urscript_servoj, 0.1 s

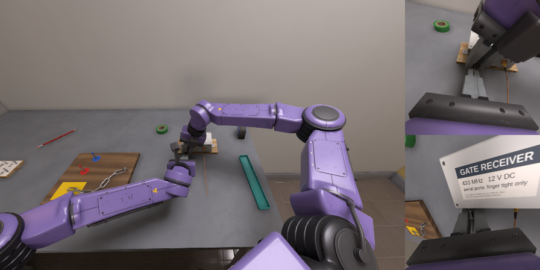R joints 112 59 66 105 85 74 52, 534 -212 903, 18 30 -94, -49 -80 -35, 15. L joints 89 3 78 99 -132 -74 -72, 504 -192 899, 73 -44 -53, -52 -85 0, 1. Torso joints 670. Base. Head -31 42. Camera 121 -45 1393, 64 -39 -67, -52 -85 0
servoj([1.9490, 1.0272, 1.1550, 1.8361, 1.4784, 1.2916, 0.9114]) # right
rq_move(213) # right
servoj([1.5584, 0.0443, 1.3675, 1.7236, -2.3031, -1.2932, -1.2623]) # left
rq_move(253) # left
set_torso([0.670])
set_base([0.000, 0.000, 0.0000])
set_head([-0.5458, 0.7304])

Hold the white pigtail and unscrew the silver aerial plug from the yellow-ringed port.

servoj([1.8907, 1.1478, 1.2004, 1.8972, 1.5471, 1.1254, 0.9008]) # right
rq_move(232) # right
rq_move(252) # left
set_head([-0.5440, 0.7312])
